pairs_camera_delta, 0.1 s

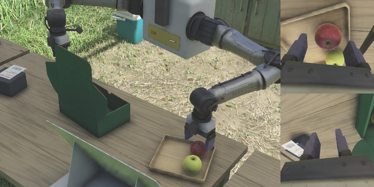R -348 -167 1862, -1 84 54, 70 39 -60, 36. L 213 172 1558, -1 85 53, 70 39 -60, 82. Base. Camera 1846, 1 -84 -54

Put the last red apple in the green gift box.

R: position x=+0 y=+0 z=+0 | L: position x=+0 y=+25 z=+14 grip=-4
